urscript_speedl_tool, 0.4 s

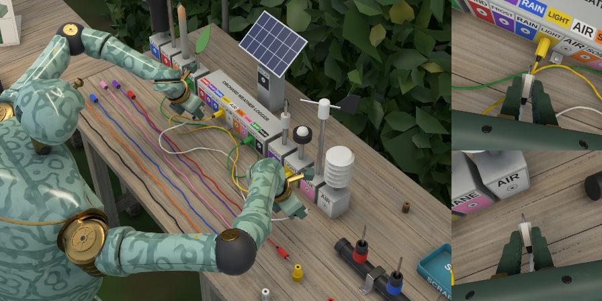R 144 1370 1143, 43 88 20, 43 0 -90, 15. L -132 1365 1527, 33 89 33, 71 -1 -70, 15. Base. Camera 2279, -2 71 71, 100 3 0

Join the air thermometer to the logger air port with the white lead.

speedl(in_tool([0.049, -0.002, 0.075, 0.17, 0.00, -0.34]), a=5) # right
rq_move(254) # right
speedl(in_tool([0.033, 0.102, 0.078, -0.17, 0.01, 0.34]), a=5) # left
rq_move(254) # left
set_base([0.000, 0.000, 0.000])
